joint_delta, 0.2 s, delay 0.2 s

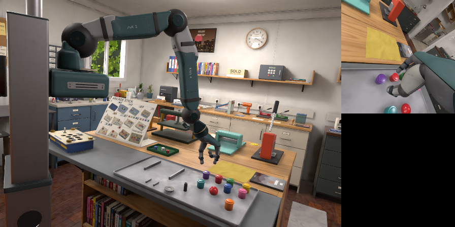R joints 21 66 103 -26 0, 569 -178 96, -1 0 -100, 93 -36 -1, 29, tips 15 17 124, 15 77 125, 6 44 74. Torso joints 860. Base. Camera -138 -836 452, 58 80 -16, 82 -57 9

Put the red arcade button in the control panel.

R535565387543497499t500501500i500500500m500500500 B500500500
